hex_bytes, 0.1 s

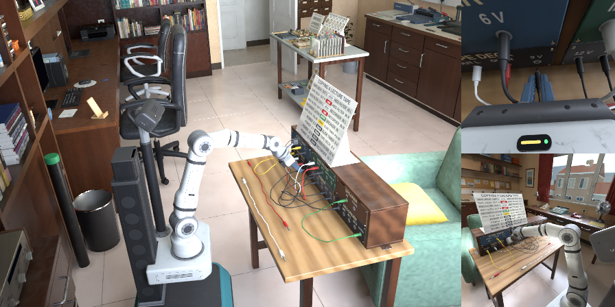R 276 1062 1798, 61 77 15, 23 1 -97, 10. Camera 1862, -3 47 88, 100 7 0

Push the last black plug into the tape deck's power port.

828804827800800800FF2
